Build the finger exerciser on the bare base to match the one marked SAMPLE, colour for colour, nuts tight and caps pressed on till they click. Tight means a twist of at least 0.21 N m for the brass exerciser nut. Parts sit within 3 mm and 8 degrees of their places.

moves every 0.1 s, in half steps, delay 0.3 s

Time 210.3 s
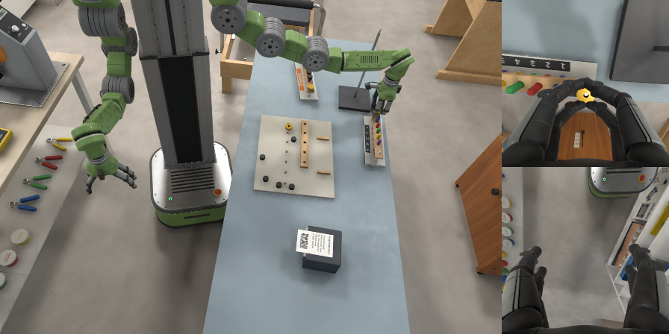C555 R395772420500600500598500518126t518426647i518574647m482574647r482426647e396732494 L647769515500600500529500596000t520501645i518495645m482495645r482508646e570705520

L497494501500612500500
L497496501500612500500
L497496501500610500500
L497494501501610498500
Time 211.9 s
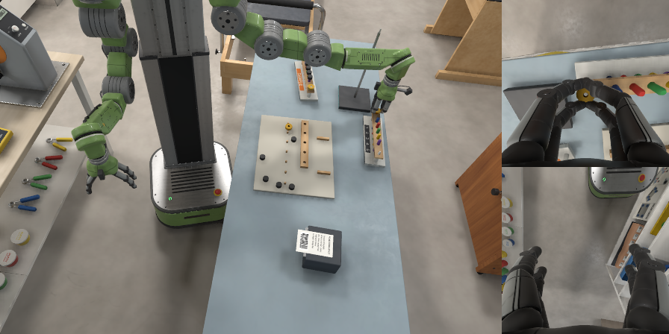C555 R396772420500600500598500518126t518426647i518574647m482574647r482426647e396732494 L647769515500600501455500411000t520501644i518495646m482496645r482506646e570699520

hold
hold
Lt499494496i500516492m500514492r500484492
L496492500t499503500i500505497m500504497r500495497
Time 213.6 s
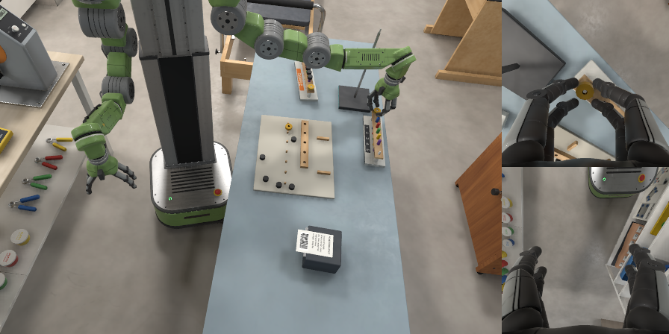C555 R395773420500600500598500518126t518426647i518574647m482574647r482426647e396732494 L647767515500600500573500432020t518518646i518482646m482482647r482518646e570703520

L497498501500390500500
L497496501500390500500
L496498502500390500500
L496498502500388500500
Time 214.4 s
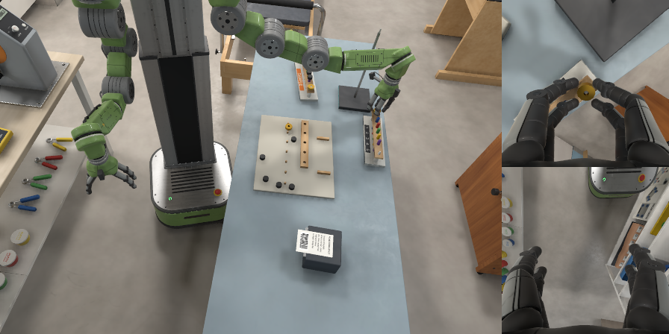C555 R395773420500600500598500518126t518426647i518574647m482574647r482426647e396732494 L647767515500600500562500578020t518518646i518482646m482482647r482518646e570706520

L497496501500390500500
L496498502500390500500
L496498502500388500500
L496496502500390500500
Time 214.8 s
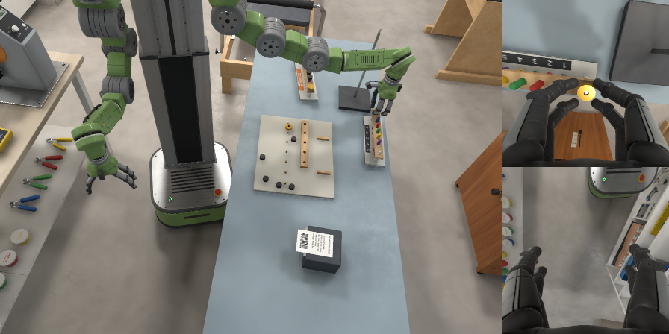C555 R395773420500600500598500518126t518426647i518574647m482574647r482426647e396732494 L647767515500600500485500599020t518518646i518482646m482482647r482518646e570706520

L497498501500390500500
L497498501500388500500
L497498501499388497500t500498500i500502500m500503500r500498500
L496500502499390497500t500495500i500504500m500505500r500496500
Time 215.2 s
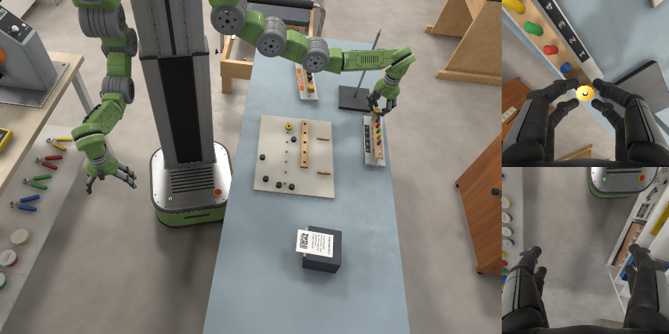C555 R395773420500600500598500518126t518426647i518574647m482574647r482426647e396732494 L647767515500600500417500556020t518518646i518482646m482482647r482518646e570706520

L496502502500398500500i500504500m500505500r500495500
L499502502500436500500t500495500i500504500m500505500r500495500
L497504501500484500500t500495500i500504500m500505500r500495500
L497502501500542500500t500495500i500504500m500505500r500495500
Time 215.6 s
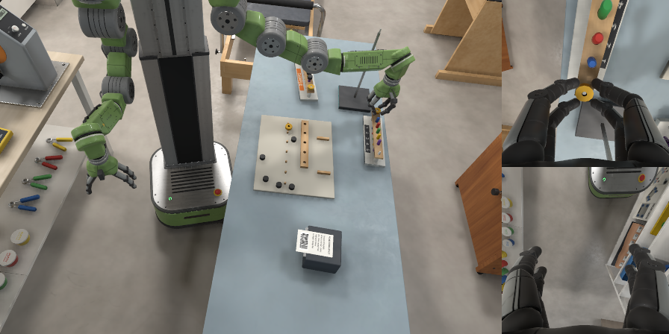C555 R395773420500600500598500518126t518426647i518574647m482574647r482426647e396732494 L647767515500600500401500487014t518515646i518484646m482485647r482516646e570708520

L497498501500588500500t500495500i500505500m500500499r500495500
L497498501498608499500t500495500i500505500m500498500r500500499
L497498501498610499500t500496500i500505500r500502500
L497498501500612500500i500506500
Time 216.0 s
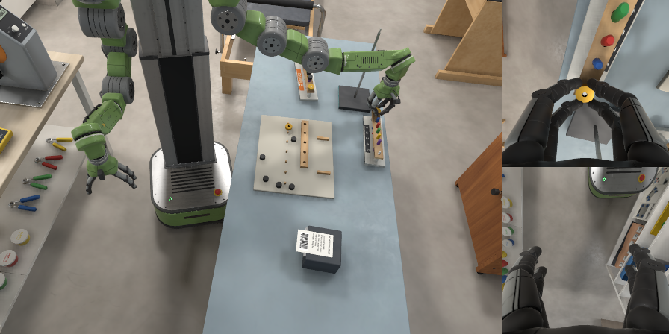C555 R395772420500600500598500518126t518426647i518574647m482574647r482426647e396732494 L647768515500600501400500491004t518509646i518488647m482490647r482511647e570707520

L498498499500612500500t500497499i500505498m500504499r500495499
L498498499500610500500t500491496i500512494m500512496r500486495
L497498501500610500500t500486493i500519490m500518492r500479491
L496498500500612500500t500485492i500520489m500518491r500479490
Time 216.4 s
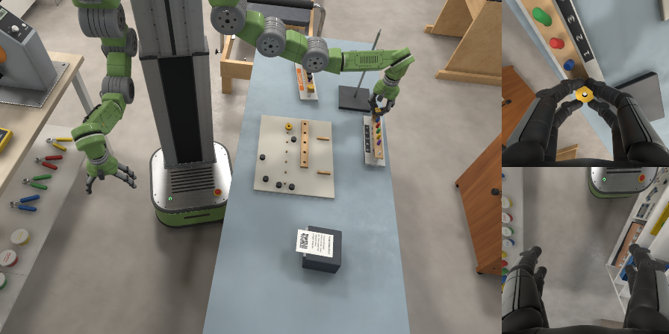C555 R395773420500600500598500518126t518426647i518574647m482574647r482426647e396732494 L647768515500600500426500567000t519506647i518492648m482489646r482512647e570707520

L496496500500612500500
L496496500500612500500m500516492
L497494501500612500500
L497494501500610500500t498490495
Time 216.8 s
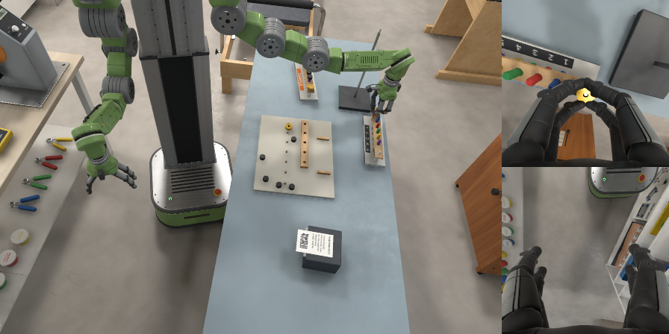C555 R396772420500600500598500518126t518426647i518574647m482574647r482426647e396732494 L647769515500600500499500600000t520501645i518495646m482494645r482508646e570706520

L497494501500610500500
L497494501500610500500
L497494501500610500500
L497494501500612500500
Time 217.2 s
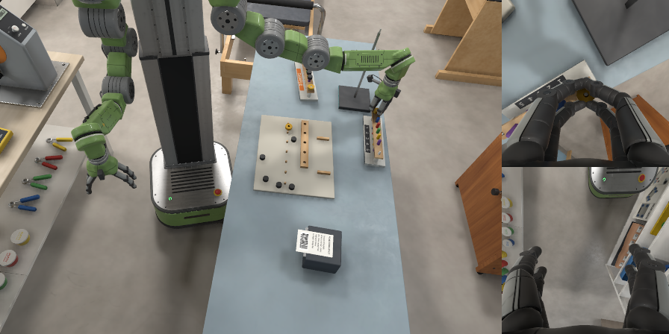C555 R395772420500600500598500518126t518426647i518574647m482574647r482426647e396732494 L647769515500600500573500568000t520501645i518495646m482495645r482508646e570705520

L497494501498612499500
L496494500498612499500
L497494498500610500500m500516492
L497494498501610498500
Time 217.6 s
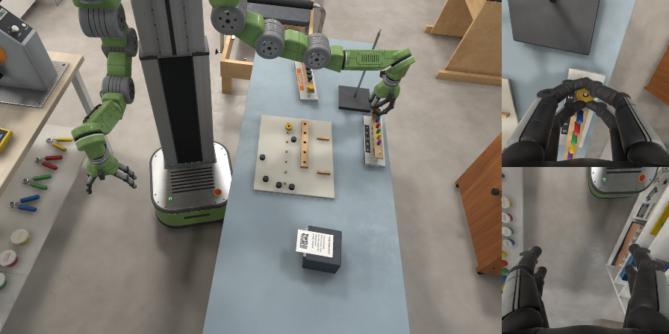C555 R396772420500600500598500518126t518426647i518574647m482574647r482426647e396732494 L647769515499600500598501482000t520500645i518494646m482494645r482507646e570703520

L496494500500610500500
L496494500500610500500
L496494500500612500500
L496494500498612499500
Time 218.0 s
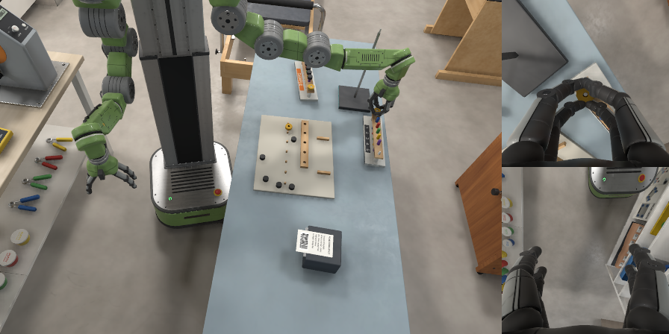C555 R396772420500600500598500518126t518426647i518574647m482574647r482426647e396732494 L647769515500600500562500422000t520500645i518494646m482494645r482507646e570701520

L496494500498612499500
L496494500500610500500i500519490
L496494500500604500500
L496494500500566500500
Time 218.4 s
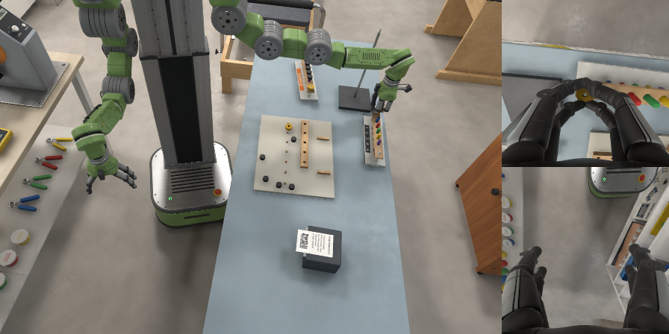C555 R396772420500600500598500518126t518426647i518574647m482574647r482426647e396732494 L647769515500600500474500403000t520500645i518494646m482494645r482507646e570698520

hold
hold
hold
Lt499493496i500517491m500514493r500484492
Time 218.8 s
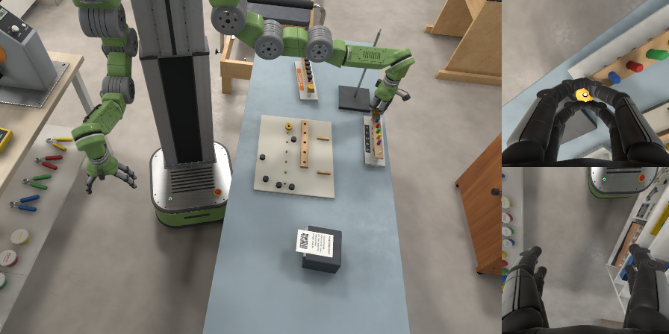C555 R396772420500600500598500518126t518426647i518574647m482574647r482426647e396732494 L647769515500600501431500428000t520500645i518494646m482494645r482507646e571695520

L496492500t499503499i500506496m500504497r500494496e498506499
L496490500t499514502i500493500m500493501r500506500e497510498
L496490500500492500500t499517502i500488501m500489501r500510501
L496488500498454499500t498517502i500487501m500489501r500511501
L496488502498412499500t499508501i500489501m500490501r500509501
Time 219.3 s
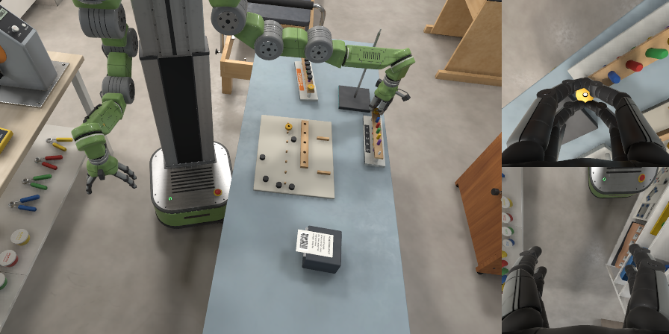C555 R396772420500600500598500518126t518426647i518574647m482574647r482426647e396732494 L647769515500600501431500427000t520502644i518494646m482493645r482507646e571696520

L496496502500392500500t500502500i500496500m500495500r500504500
L498500503502390501500t500499500i500501500m500499500r500501500
L497500501500390500500m500502500r500499500
L497498501500390500500i500502500
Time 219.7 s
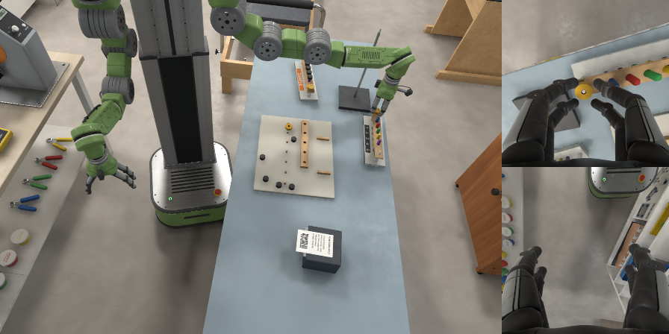C555 R395773420500600500598500518126t518426647i518574647m482574647r482426647e396733494 L647767514500600500468500405022t518519647i518481647m482481647r482518646e570698520

L496498502500390500500
L496496502500388500500
L496498502500390500500
L497498501500390500500
